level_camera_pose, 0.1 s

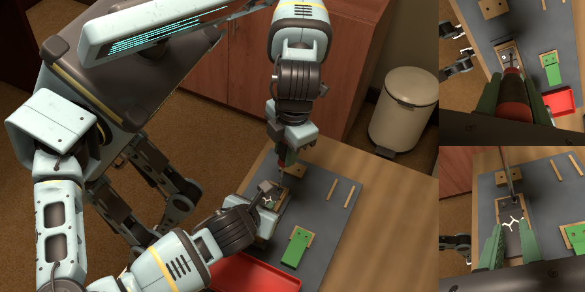R 96 891 568, 39 61 69, 87 -1 -49, 20. L 133 770 612, -1 100 0, 48 0 -88, 29. Base. Camera 1821, 0 77 64, 100 0 0
R524723392539561569587499451020 L533692403499600500548500412029 B500500500

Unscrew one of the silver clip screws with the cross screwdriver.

L533693403499600500579501438000
